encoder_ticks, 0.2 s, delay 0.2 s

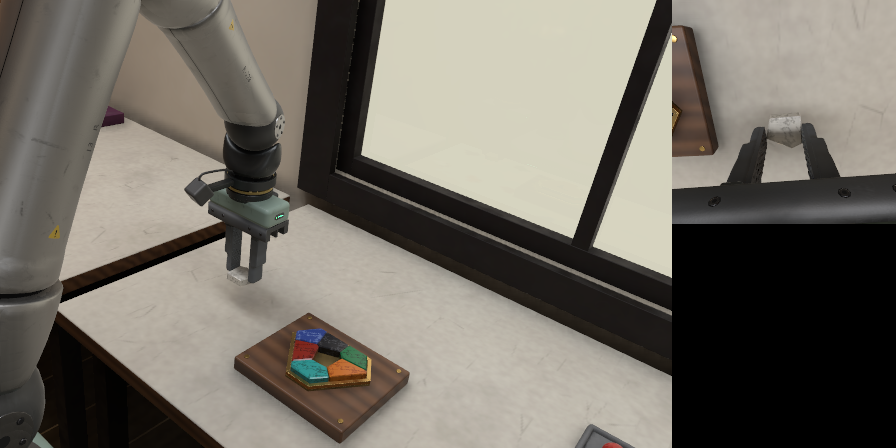R joints -6 18 11 116 -5 46 18, 463 117 71, 0 0 -100, -3 100 0, 33. Torso joints 436. Camera -86 -412 544, 73 51 -45, 62 -78 13
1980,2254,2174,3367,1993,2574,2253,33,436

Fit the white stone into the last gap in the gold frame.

2034,2211,2056,3428,2041,2554,2490,27,436
